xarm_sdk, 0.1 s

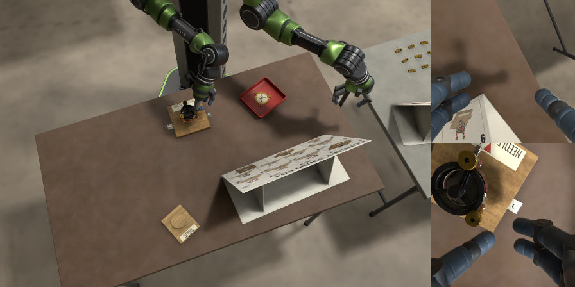R 383 181 117, 0 0 -100, -94 34 0, 17, tips 0 -17 144, 12 18 146, -12 18 146. L 245 692 145, 0 0 -100, -1 100 0, 64, tips 0 41 145, 12 -40 147, -12 -41 147. Base. Camera 1036 419 1341, -38 -12 -92, -27 96 -1
right.set_servo_cartesian([382.5, 181.3, 116.7, 179.9, 0.1, -109.7])
right.set_gripper_position(117)
right.move_thumb(0.0, -16.6, 144.5)
right.move_index(11.5, 18.0, 145.8)
right.move_middle(-11.5, 17.7, 146.0)
left.set_servo_cartesian([245.1, 691.6, 144.7, -179.8, 0.0, -179.5])
left.set_gripper_position(432)
left.move_thumb(0.0, 40.8, 145.1)
left.move_index(11.5, -40.2, 146.9)
left.move_middle(-11.5, -40.6, 147.2)
base.move(0.0, 0.0, 0.0)

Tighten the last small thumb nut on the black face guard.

right.set_servo_cartesian([392.1, 172.9, 117.0, 179.8, 0.1, -98.7])
right.set_gripper_position(135)
right.move_thumb(0.0, -19.3, 145.9)
right.move_index(11.5, 17.7, 147.0)
right.move_middle(-11.5, 18.3, 147.1)
left.set_servo_cartesian([245.0, 691.4, 144.8, -179.8, 0.0, -179.5])
left.set_gripper_position(435)
left.move_thumb(0.0, 41.0, 145.1)
left.move_index(11.5, -39.9, 146.9)
left.move_middle(-11.5, -40.2, 147.2)
base.move(0.1, 0.1, 0.0)
